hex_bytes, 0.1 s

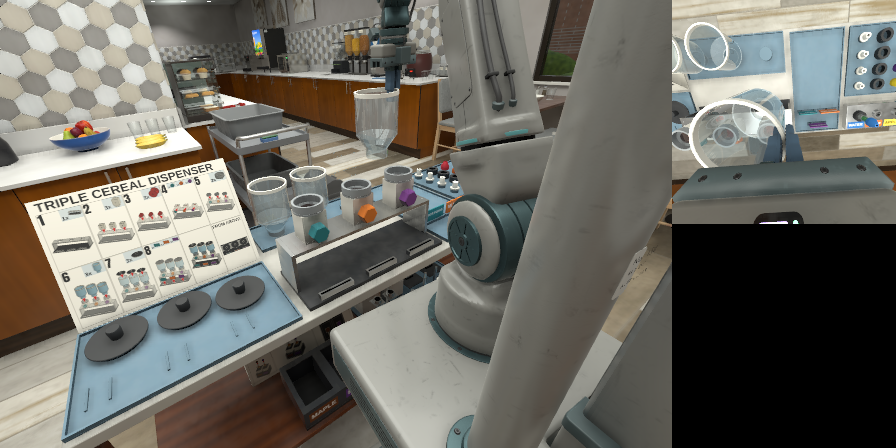R 141 123 861, -1 100 1, 84 0 54, 5. Base. Camera 502, -4 50 86, 100 7 0

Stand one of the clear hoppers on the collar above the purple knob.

6F98077DF800800800FFF800800800
